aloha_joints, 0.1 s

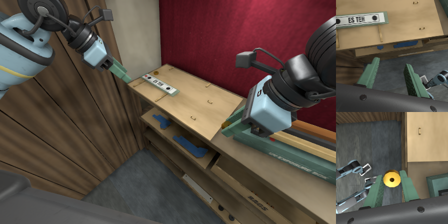R joints 126 42 -74 123 -80 85 13, 425 -96 179, 11 32 -94, 94 -34 0, 31. L joints 106 53 -47 107 -89 90 -2, 548 234 212, 33 -43 -84, -80 -60 0, 48. Torso joints 350. Base. Camera 211 16 430, 67 14 -73, 20 -98 0
[1.855, 0.923, -0.826, 1.863, -1.554, 1.563, -0.037, 0.44, 2.201, 0.733, -1.287, 2.152, -1.401, 1.480, 0.233, 0.28, 0.350, 0.000, 0.000, 0.000]

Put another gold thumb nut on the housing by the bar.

[1.855, 0.921, -0.827, 1.861, -1.555, 1.562, -0.038, 0.44, 2.200, 0.733, -1.287, 2.149, -1.400, 1.481, 0.230, 0.19, 0.350, 0.014, 0.012, -0.110]
